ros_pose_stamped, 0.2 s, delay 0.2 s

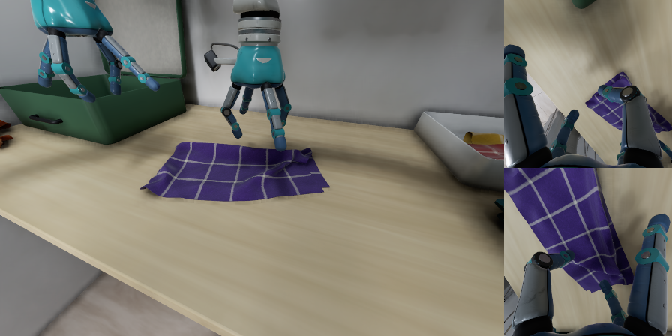R 476 18 888, -3 1 -100, 37 -93 -2, 56, tips 0 -34 123, 95 0 110, 0 35 123, -96 0 108. L 474 282 952, -4 0 -100, 100 0 -4, 44, tips 0 29 123, 96 0 108, 0 -29 123, -93 0 111. Base. Head 4 34. Camera 166 6 1015, 83 6 -56, 7 -100 0
right_pose: {position: {x: 0.4757, y: 0.0183, z: 0.8882}, orientation: {x: -0.982, y: -0.190, z: 0.015, w: 0.006}}
right_gripper: {position: 0.0559}
right_thumb: {thumb_x: 0.0000, thumb_y: -0.0344, thumb_z: 0.1232}
right_index: {index_x: 0.0949, index_y: 0.0000, index_z: 0.1097}
right_middle: {middle_x: 0.0000, middle_y: 0.0349, middle_z: 0.1232}
right_ring: {ring_x: -0.0961, ring_y: 0.0000, ring_z: 0.1083}
left_pose: {position: {x: 0.4740, y: 0.2821, z: 0.9517}, orientation: {x: -0.705, y: -0.709, z: 0.012, w: 0.013}}
left_gripper: {position: 0.0440}
left_thumb: {thumb_x: 0.0000, thumb_y: 0.0285, thumb_z: 0.1230}
left_index: {index_x: 0.0962, index_y: 0.0000, index_z: 0.1081}
left_middle: {middle_x: 0.0000, middle_y: -0.0289, middle_z: 0.1233}
left_ring: {ring_x: -0.0934, ring_y: 0.0000, ring_z: 0.1111}
base: {forward: 0.0000, left: 0.0000, turn_left: 0.000}
head: {pan: 0.070, tilt: 0.594}

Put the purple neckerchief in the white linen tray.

right_pose: {position: {x: 0.4632, y: 0.0438, z: 0.8780}, orientation: {x: -0.997, y: -0.071, z: 0.005, w: 0.003}}
right_gripper: {position: 0.0561}
right_index: {index_x: 0.0970, index_y: 0.0000, index_z: 0.1077}
right_middle: {middle_x: 0.0000, middle_y: 0.0350, middle_z: 0.1231}
right_ring: {ring_x: -0.0962, ring_y: 0.0000, ring_z: 0.1082}
left_pose: {position: {x: 0.4513, y: 0.3046, z: 0.9662}, orientation: {x: -0.705, y: -0.709, z: 0.003, w: 0.005}}
left_index: {index_x: 0.0963, index_y: 0.0000, index_z: 0.1080}
left_middle: {middle_x: 0.0000, middle_y: -0.0288, middle_z: 0.1233}
left_ring: {ring_x: -0.0961, ring_y: 0.0000, ring_z: 0.1084}
